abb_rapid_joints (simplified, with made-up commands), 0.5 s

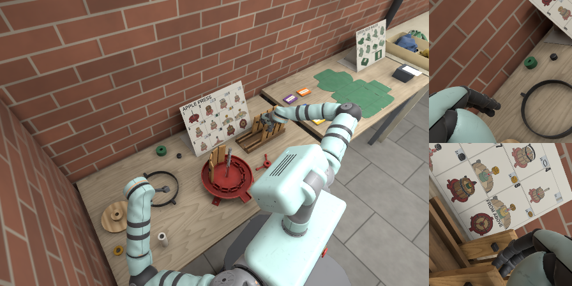R joints 107 109 -128 107 -140 44 -139, 438 -567 150, -7 -28 -96, 97 -23 0, 23, tips 13 22 104, 18 58 105, 4 58 105. L joints 56 34 -9 112 97 -136 75, 528 168 270, -3 -4 -100, -94 34 1, 81, tips 13 10 103, 18 -89 104, 3 -90 105. Torso joints 221. Base. Camera 63 346 1092, 41 -50 -76, -75 -66 3
T_ROB_R: MoveAbsJ [107.1,109.3,-127.5,107.3,-140.2,44.1,-139.5], v10, fine, tool0;
T_ROB_R: g_MoveTo 23.3;
T_ROB_R: Set_thumb [12.8,22.2,104.1];
T_ROB_R: Set_index [17.7,58.2,104.9];
T_ROB_R: Set_middle [3.8,58.0,105.0];
T_ROB_L: MoveAbsJ [55.6,34.1,-9.1,111.7,97.2,-136.1,75.2], v10, fine, tool0;
T_ROB_L: g_MoveTo 80.6;
T_ROB_L: Set_thumb [12.7,10.3,103.3];
T_ROB_L: Set_index [17.8,-89.0,104.3];
T_ROB_L: Set_middle [3.5,-89.5,105.2];
Set_torso [220.7];
Set_base [0.0,0.0,0.0];

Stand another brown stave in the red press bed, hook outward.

T_ROB_R: MoveAbsJ [105.8,108.2,-128.0,107.0,-141.9,42.7,-136.3], v20, fine, tool0;
T_ROB_R: g_MoveTo 10.4;
T_ROB_R: Set_thumb [12.9,26.7,104.0];
T_ROB_R: Set_index [17.7,50.0,105.3];
T_ROB_R: Set_middle [3.8,49.4,105.1];
Set_base [0.0,-0.1,0.0];
